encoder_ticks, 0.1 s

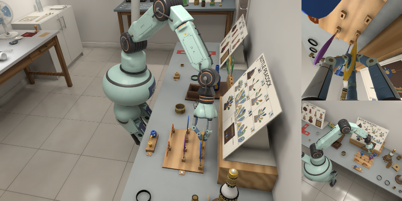R joints 41 40 90 -31 31 -15, 402 -479 918, -1 -44 -90, 100 0 0, 0, tips 0 -8 146, 5 5 145, -5 5 146. Torso joints 286. Base. Camera 400 -1211 1650, -23 77 -59, 97 23 -8
2517,2509,3073,1697,2396,1875,0,0,-8,146,5,5,145,-5,5,146,286,0,0,2048

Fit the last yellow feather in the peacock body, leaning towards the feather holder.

2518,2476,3071,1725,2425,1842,20,0,13,133,-18,-11,126,18,-11,126,286,0,0,2048
